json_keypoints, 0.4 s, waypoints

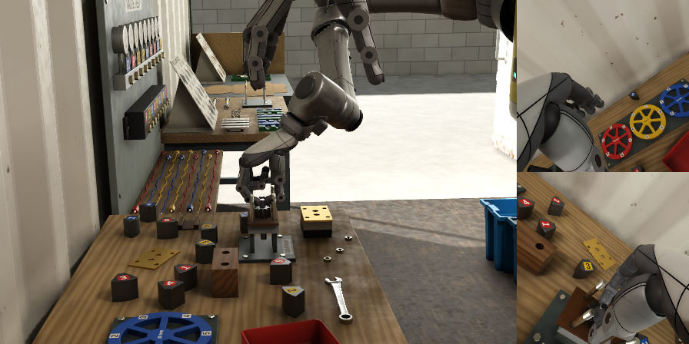R 549 -211 952, 0 0 -100, 100 1 0, 0, tips 18 40 122, 19 62 123, 7 47 76, -11 44 68. L 499 342 1265, 0 0 -100, -100 0 0, 104, tips 9 10 133, 25 -112 135, 6 -113 135, -11 -113 131. Base. Camera 571 1071 1349, -1 -97 -25, -100 2 -2
{"right": {"points": [549.0, -211.1, 1072.5, 539.1, -211.1, 952.5, 559.1, -210.9, 952.5], "thumb": [18.0, 39.8, 121.5], "index": [18.9, 62.0, 122.9], "middle": [7.0, 47.2, 76.1], "ring": [-10.8, 43.5, 67.8]}, "left": {"points": [499.7, 342.2, 1385.4, 437.6, 342.2, 1265.5, 561.3, 342.4, 1265.2], "thumb": [8.8, 9.9, 133.1], "index": [24.9, -112.5, 134.8], "middle": [6.5, -112.6, 135.3], "ring": [-11.4, -113.1, 131.3]}, "base": [0.0, 0.0, 0.000]}

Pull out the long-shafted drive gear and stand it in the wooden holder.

{"right": {"points": [549.1, -211.3, 1105.7, 539.3, -211.3, 985.7, 559.3, -211.1, 985.8], "thumb": [18.7, 52.2, 116.8], "index": [20.9, 50.2, 117.0], "middle": [7.1, 47.2, 71.0], "ring": [-10.8, 44.6, 62.8]}, "left": {"points": [499.4, 342.3, 1385.4, 437.4, 342.3, 1265.5, 561.1, 342.5, 1265.3]}, "base": [0.0, 0.1, 0.000]}
